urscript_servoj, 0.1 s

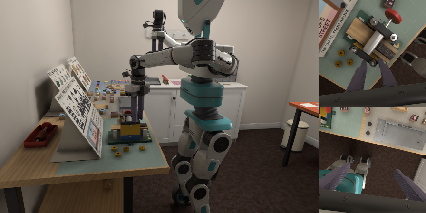R joints 138 56 -90 125 -44 106 -105, 262 -216 1196, 0 0 -100, 0 -100 0, 128. L joints 107 42 -113 101 101 -77 7, 465 204 961, 0 0 -100, -76 -65 0, 34. Torso joints 395. Base. Camera 655 1122 1327, -29 -91 -31, -96 29 5
servoj([2.4069, 0.9849, -1.5674, 2.1809, -0.7683, 1.8460, -1.8248]) # right
rq_move(0) # right
servoj([1.8702, 0.7302, -1.9649, 1.7675, 1.7565, -1.3497, 0.1148]) # left
rq_move(186) # left
set_torso([0.395])
set_base([0.000, 0.000, 0.0000])

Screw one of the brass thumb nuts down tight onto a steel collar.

servoj([1.8955, 0.7344, -1.9442, 1.7660, 1.7800, -1.3842, 0.1093]) # left
set_base([0.000, 0.000, 0.0004])
